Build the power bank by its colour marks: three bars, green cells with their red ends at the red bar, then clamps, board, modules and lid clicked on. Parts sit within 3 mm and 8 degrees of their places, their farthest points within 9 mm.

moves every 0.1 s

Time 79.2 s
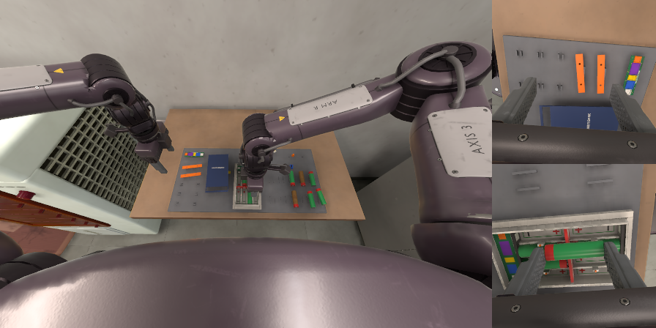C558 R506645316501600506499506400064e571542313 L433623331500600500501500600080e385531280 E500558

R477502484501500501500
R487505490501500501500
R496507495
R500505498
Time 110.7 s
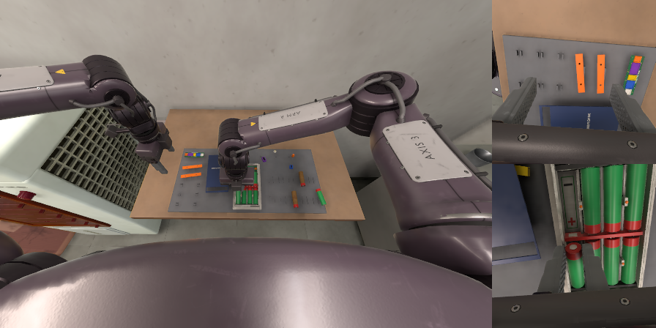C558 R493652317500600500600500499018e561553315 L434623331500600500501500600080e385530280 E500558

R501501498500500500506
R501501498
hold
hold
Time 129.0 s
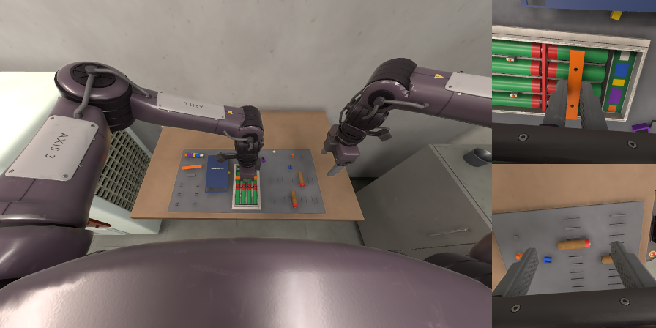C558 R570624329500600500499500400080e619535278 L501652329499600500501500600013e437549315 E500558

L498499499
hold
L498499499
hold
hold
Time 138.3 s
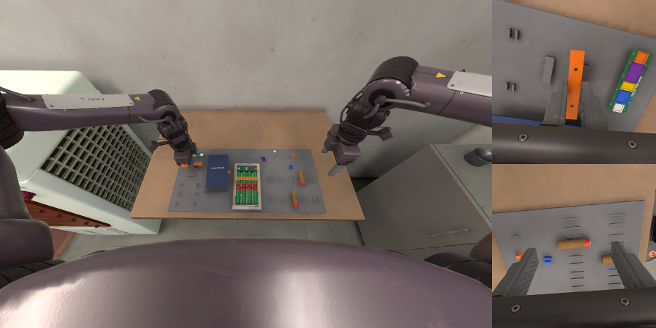C558 R570623329500600500499500400080e620535278 L445650343500600500487500599013e397544298 E500558

L533496481e513499510
L541499476500503500500e520500514
L545500474500504500500e522501515
L546500473500503499500e524503515
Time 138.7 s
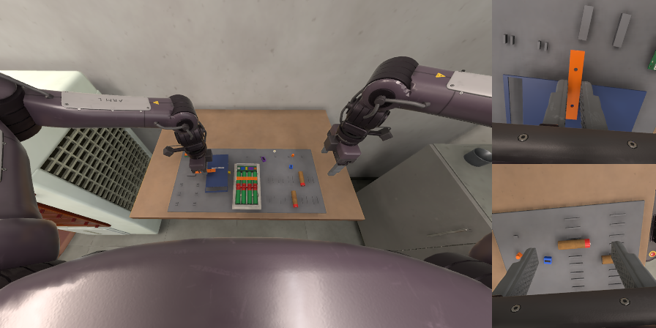C558 R570623329500600500499500400080e619535278 L462649334499600500491500600013e404544303 E500558

L545499473500503499500
L545499473500503500500
L545500473500503500500
L545500473500503500500
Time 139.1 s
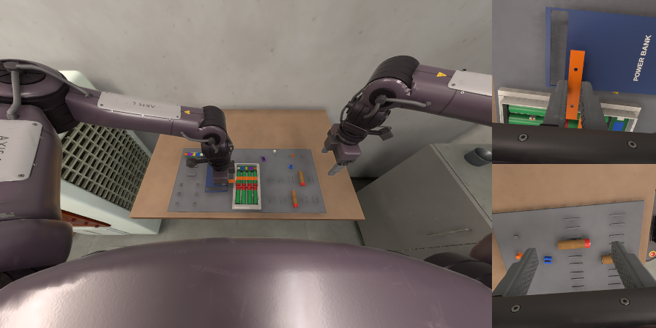C558 R570623329500600500499500400080e619535278 L482648322500600500496500600013e418546310 E500558

L543500474500503500500e539505512
L537499478500503499500e536502508
Re498497503 L529500482500502499500e528504506
L517503488
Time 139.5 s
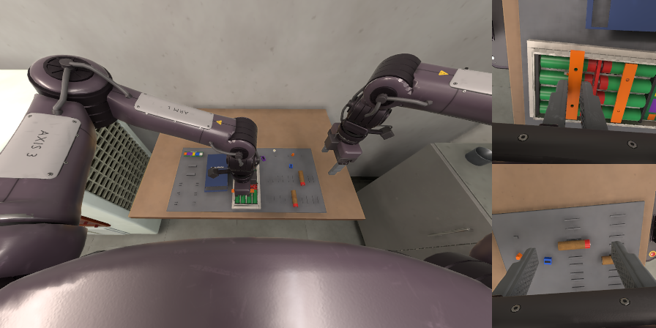C558 R570623329500600500499500400080e619535278 L499648313500600500500500600013e432547314 E500558

L507507494
L501506498500501500500
hold
L499499499
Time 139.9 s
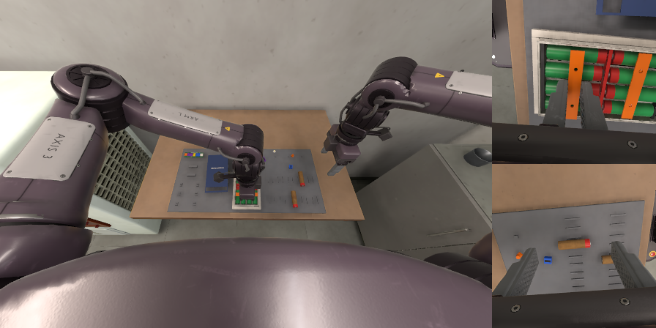C558 R570624329500600500499500400080e619535278 L501651311500600500501500600013e435550314 E500558

hold
hold
hold
hold
L498500499
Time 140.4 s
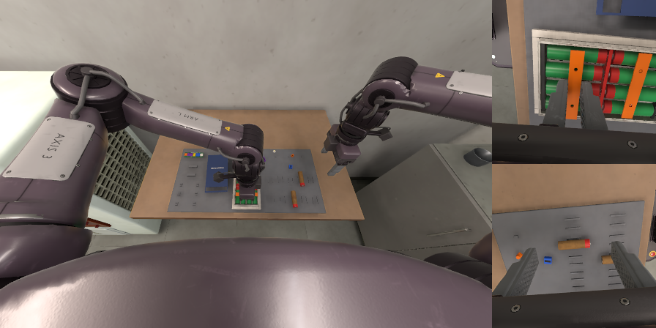C558 R570624329500600500499500400080e619535278 L501651311500600500501500600013e435550315 E500558

hold
L498499499
hold
hold
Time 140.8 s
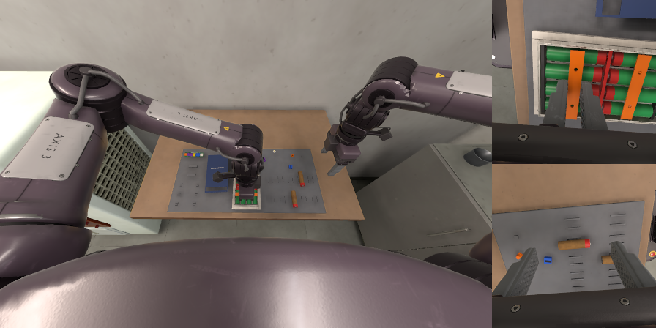C558 R570624329500600500499500400080e619535278 L501651311500600500501500600013e435550315 E500558

L500502499
L500503499
L499503499
L499503499
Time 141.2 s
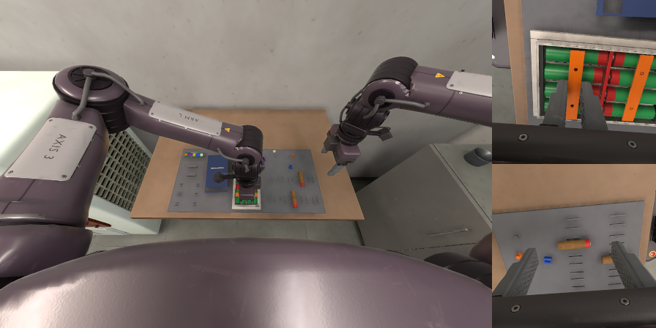C558 R570624329500600500499500400080e619535278 L501653311500600500501500600013e435551315 E500558

L499503499
L499502499
L499502499
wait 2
L499501499
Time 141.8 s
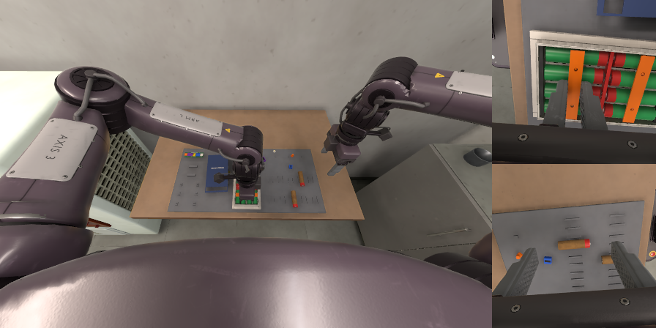C558 R570624329500600500499500400080e619535278 L501653312500600500501500600013e435551315 E500558

L499500499500500500510
L499500499500500500506
hold
hold
hold
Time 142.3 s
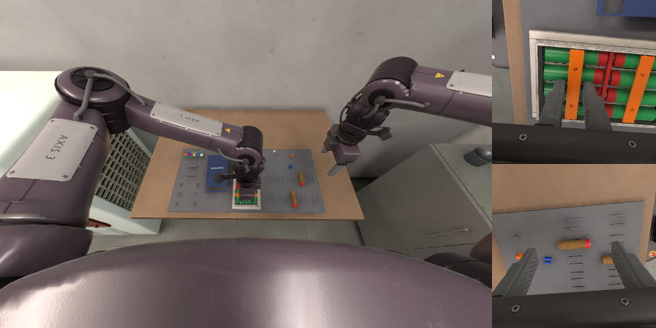C558 R570624329500600500499500400080e619535278 L501653312500600500501500600019e435551315 E500558

hold
L498498499
L498496499
L499494499
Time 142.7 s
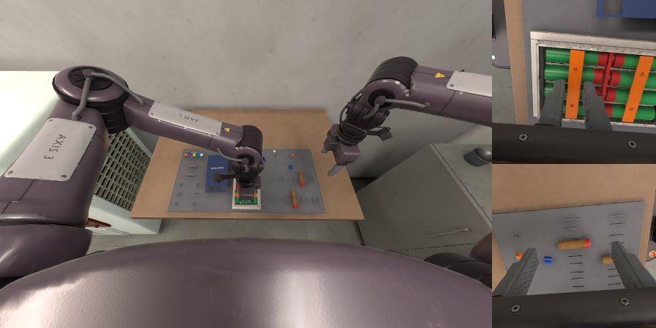C558 R570624329500600500499500400080e619535278 L501652311500600500501500600019e435551315 E500558

hold
hold
L499499499500500500481
hold
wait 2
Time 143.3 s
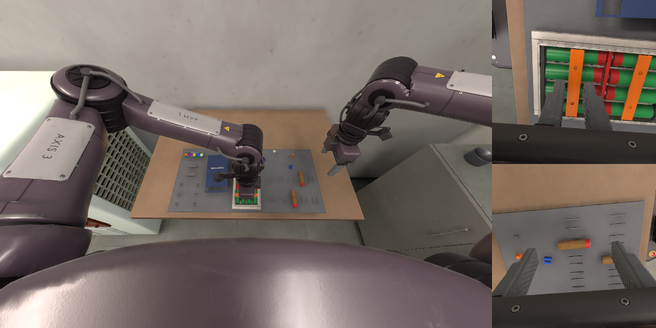C558 R570624329500600500499500400080e619535278 L501651311500600500501500600014e435550315 E500558

hold
hold
L499500499
L499502499
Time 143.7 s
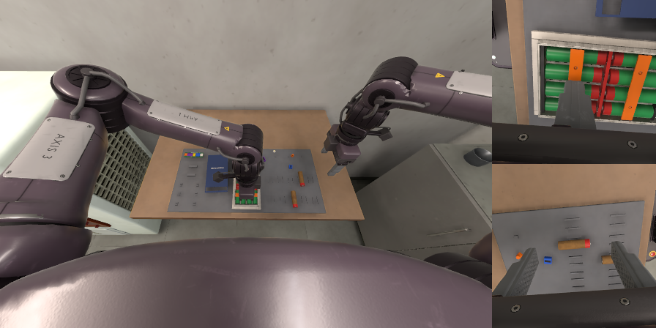C558 R570624329500600500499500400080e619535278 L501652311500600500501500600000e435550315 E500558

L499504499
L499503499
hold
hold
L499505499
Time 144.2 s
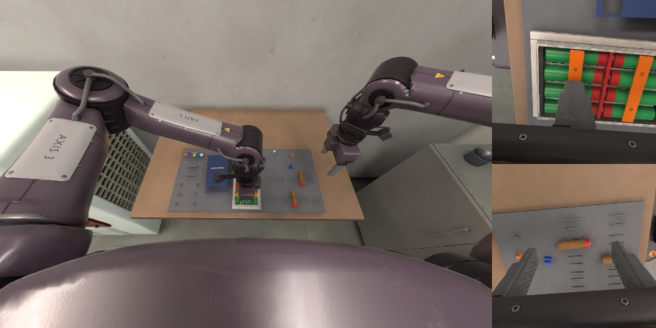C558 R570624329500600500499500400080e619535278 L501652312500600500501500600000e435551315 E500558

L498509499
L498513499
L498517499
L498517499
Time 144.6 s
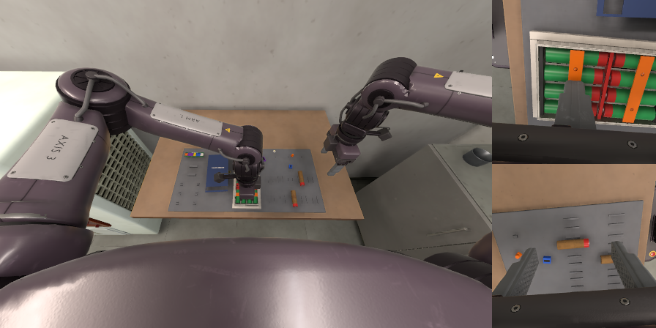C558 R570624330500600500499500400080e619535280 L501653313500600501501499600000e435552316 E500558

hold
hold
hold
L498506499
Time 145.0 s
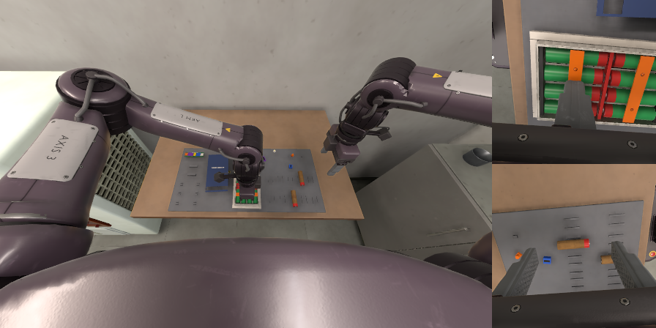C558 R570624330500600500499500400080e619535280 L501653313500600500501500600000e436552316 E500558

L498496499499500500523
L497489499
L495484500e494487499
L488487505
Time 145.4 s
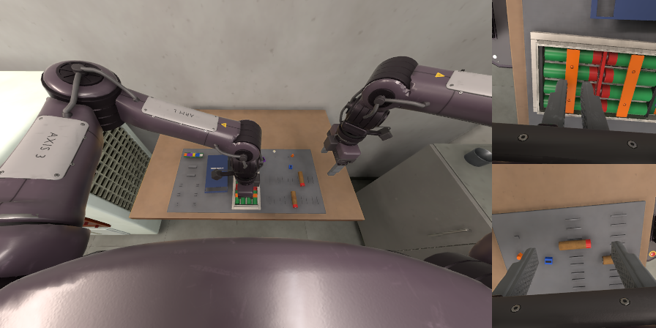C558 R570624329500600500499500400080e619535278 L499648312500600499501501600022e433549314 E500558

L480493512
L470498521
L462500529
L458500532
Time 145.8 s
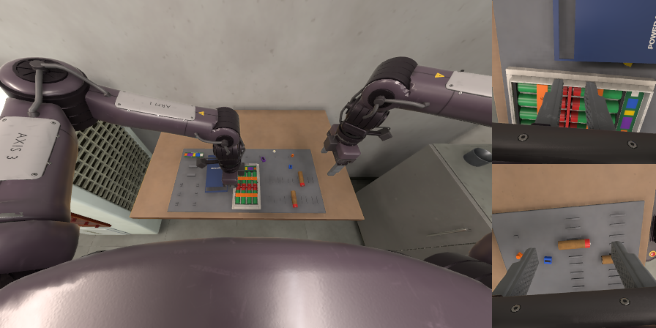C558 R570624329500600500499500400080e619535278 L486648323500600499501501600023e422546312 E500558

L457500531
L458499531e477494490
L459499530501501500500e480494490
L460499530e483497491
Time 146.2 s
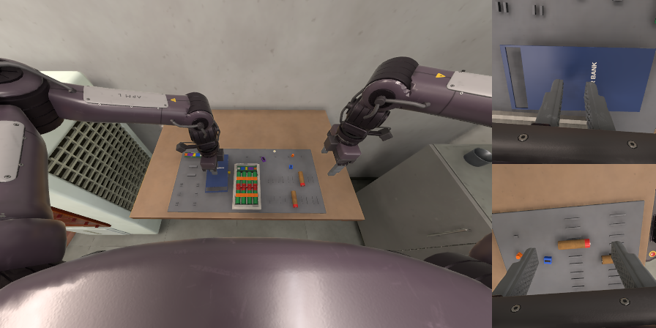C558 R570623329500600500499500400080e619535278 L467647337500600500502500600023e411543307 E500558

L459500530e486497492
L459500531
L459500531
L460499530
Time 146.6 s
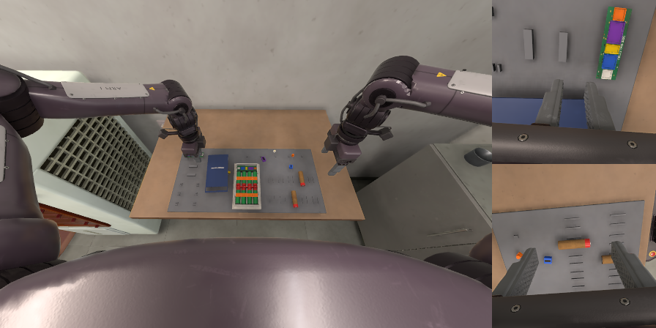C558 R570623329500600500499500400080e619535278 L449647352500600500502500600023e405542303 E500558

L462500527500501500500
L469502522
L478504516
L488508508
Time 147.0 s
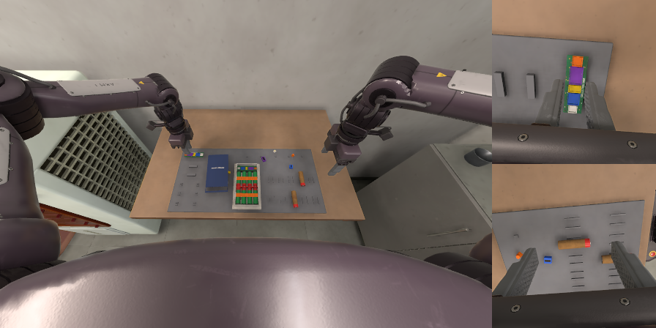C558 R570623329500600500499500400080e620535277 L437649361500600499503501600023e405544303 E500558

L496510502
L499506499
hold
L500499499
hold
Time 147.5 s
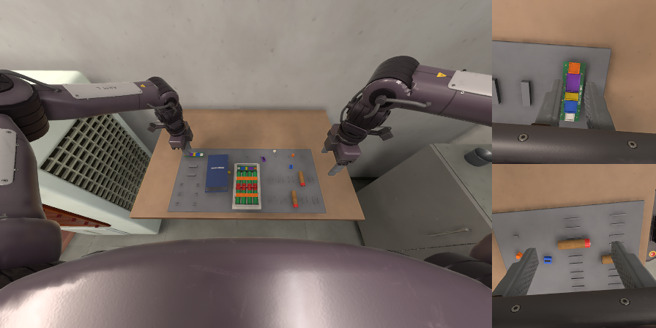C558 R570623329500600500499500400080e619535277 L436651361500600500503500600023e405545303 E500558

L500501499
L500506498
L500511498e501513502
L500511498e501514502
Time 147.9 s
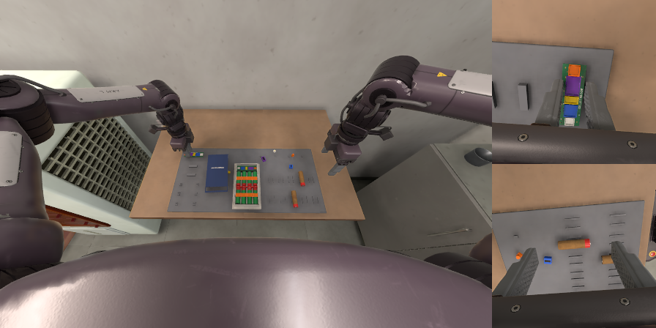C558 R570623329500600500499500400080e619535277 L437654361500600500503500600023e405548304 E500558

L499509498500499500500e503507503
L499504499
hold
hold
L500500498500500500489
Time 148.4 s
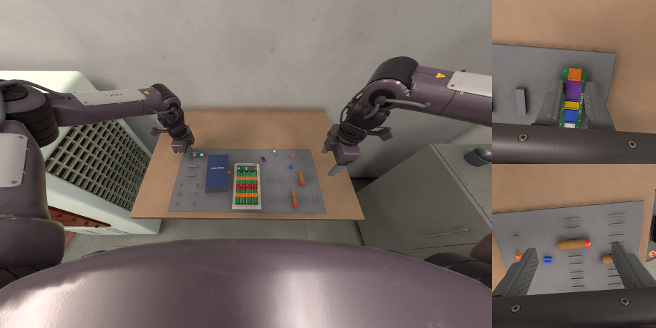C558 R570623329500600500499500400080e619535278 L436656361500600500502500600023e405550304 E500558

hold
hold
hold
hold
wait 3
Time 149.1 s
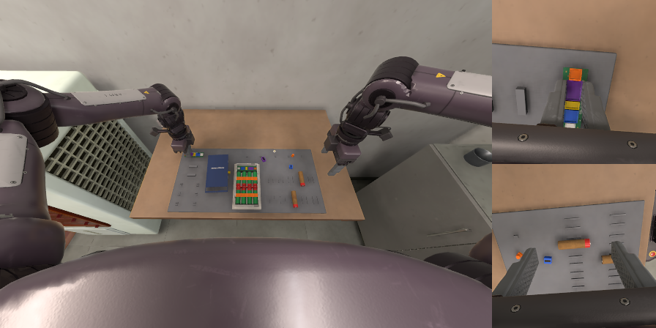C558 R570623329500600500499500400080e619535278 L436656361500600500502500600016e405549304 E500558

L500494499
L500488498500501500500
L502480498500504500500
L505477497500508500500
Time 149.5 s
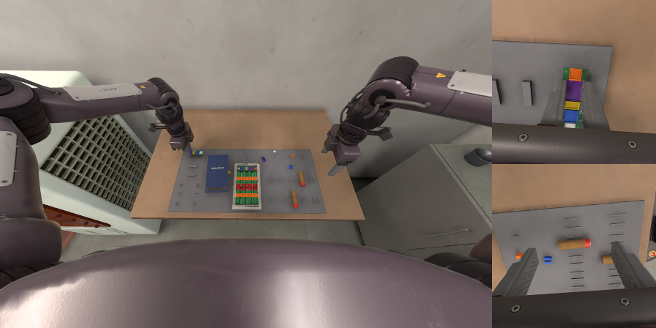C558 R570623329500600500499500400080e620535277 L437650361500600500506500600016e404547303 E500558

L513482495500517501500
L520491493500526502500
L527497492501534502500
L532499491501540502500e519490509
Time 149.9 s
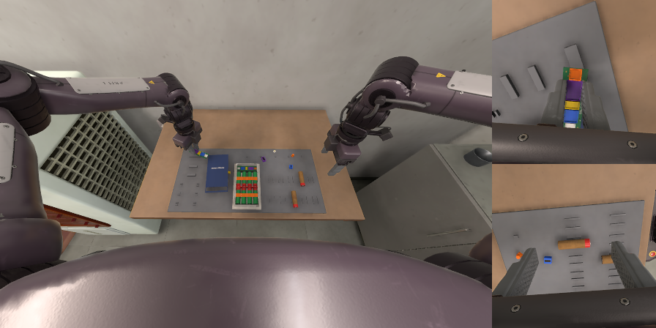C558 R570623329500600500499500400080e619535278 L447647358498600501549500587016e407543304 E500558

L533500490501542502500e521490509
L532499490502542501500e520492508
L532499489502542501500e520491507
L533499490502543500500e518493506
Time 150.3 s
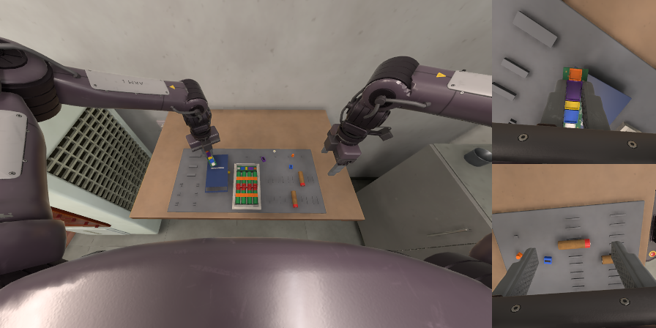C558 R570623329500600500499500400080e619535278 L462647354497600506592500539016e415537308 E500558

L532500490502543500500e512501505
L532499491503542500500
L532500490503542499500
L531500490502542499500
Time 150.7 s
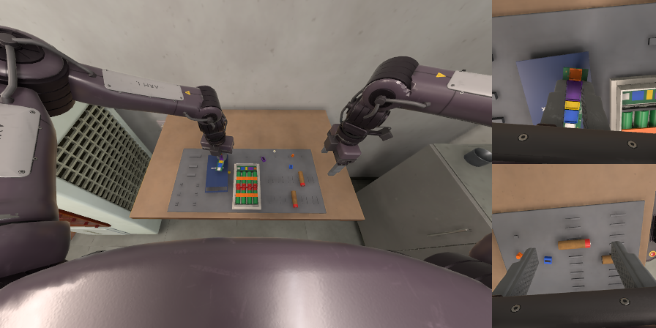C558 R570623329500600500499500400080e619535278 L477647350503599510597500475016e421536310 E500558

L531499490502542499500
L532499490502542498500
L532499490502542498500e515502504
L531499490502542498500
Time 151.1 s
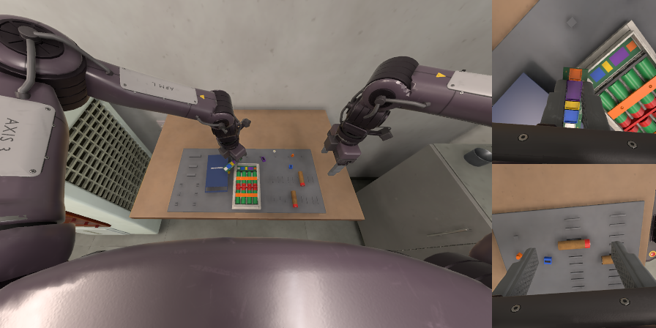C558 R570623329500600500499500400080e619535278 L492647346511599508561500421016e428535311 E500558

L531500490501541497500
L529499491501540497500e518505504
L525499492501534498500e516508504
L519500493500526498500
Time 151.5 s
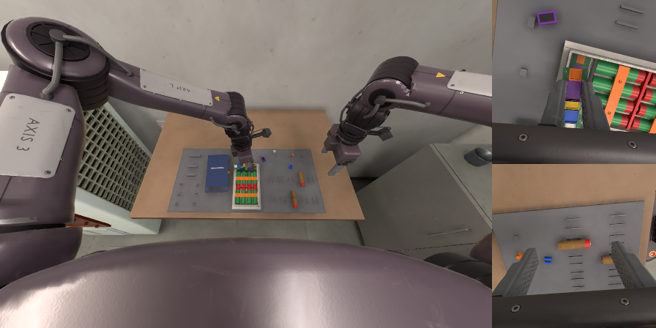C558 R570623329500600500499500400080e619535278 L504647343517599502510500401016e436536313 E500558

L511501496500515499500
L504503498500506499500
L500503498500502500500
hold
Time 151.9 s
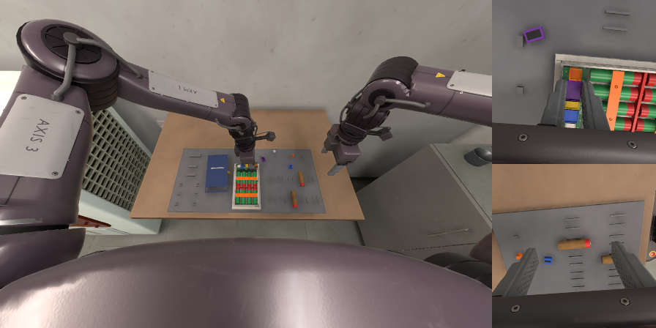C558 R570623329500600500499500400080e619535278 L506648342517598500500500400016e439536313 E500558

hold
hold
L499503499
L499506499
L499506498
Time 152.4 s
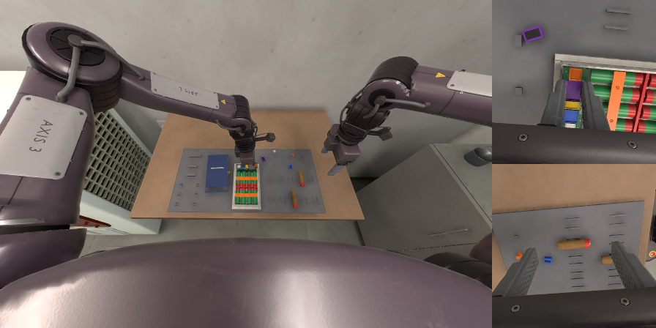C558 R570623329500600500499500400080e619535278 L506650342517599500500500400016e439537313 E500558

L498504499
L498503500
L497501500
L497500500
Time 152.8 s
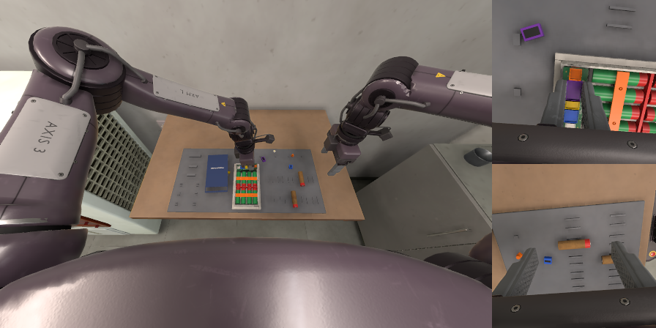C558 R570623329500600500499500400080e619535278 L506651342517599500500500400016e439538313 E500558

L497500500
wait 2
L498500499500500500510
L498500499500500500506
hold
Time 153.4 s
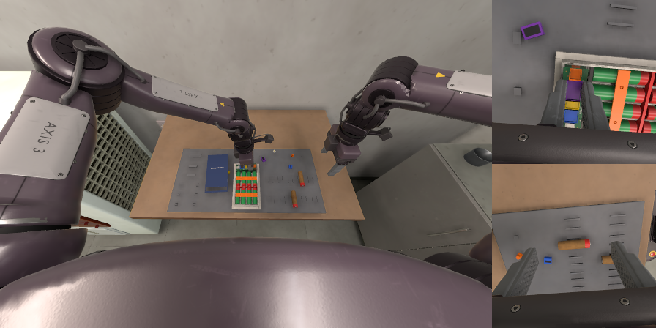C558 R570623329500600500499500400080e619535278 L505652343517598500500500400016e439538314 E500558

hold
hold
hold
L499498499500500502500
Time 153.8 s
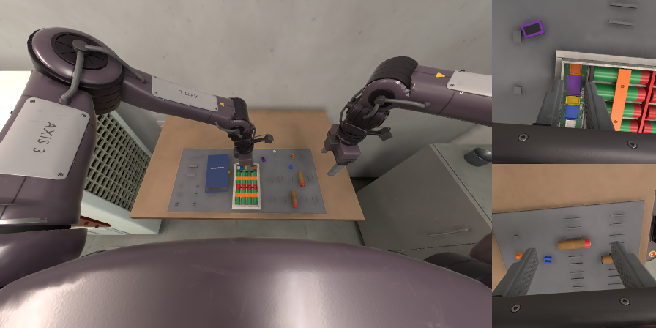C558 R570623329500600500499500400080e619535278 L505652343517599500500500400022e439538313 E500558

L499496499500500507500
L500495499501500510500
L500495499501501511500
L499496498500500509500
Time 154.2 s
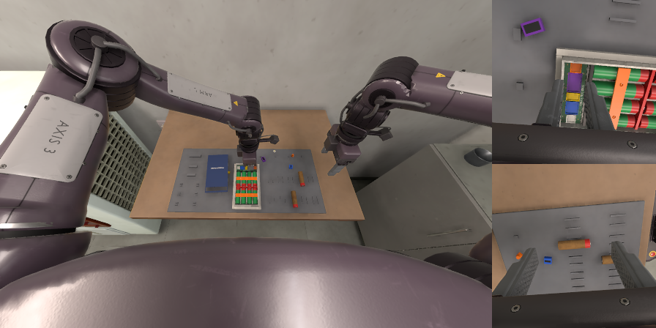C558 R570623329500600500499500400080e619535278 L505650343504600500500500400022e448536313 E500558

L499497498
L498499499500500501500
hold
L499499499
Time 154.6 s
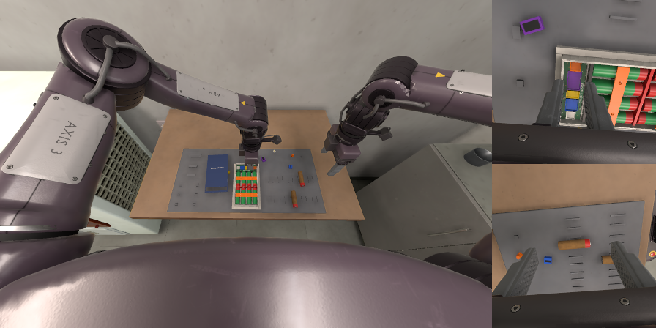C558 R570623329500600500499500400080e619535278 L505650343500600500500500400022e451536313 E500558

L497499499
L494499498
L490500498
L489500498
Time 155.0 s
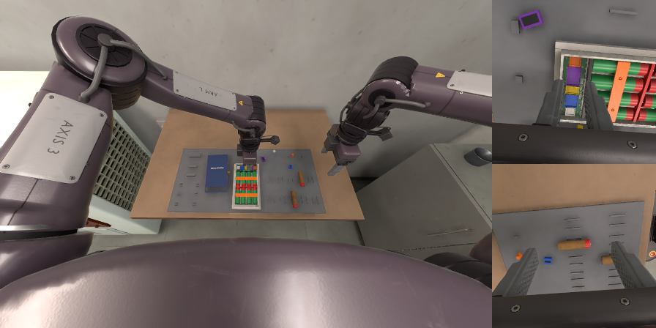C558 R570623329500600500499500400080e619535278 L503650342500600500500500400022e448536313 E500558

L491499498e493503501
hold
hold
hold
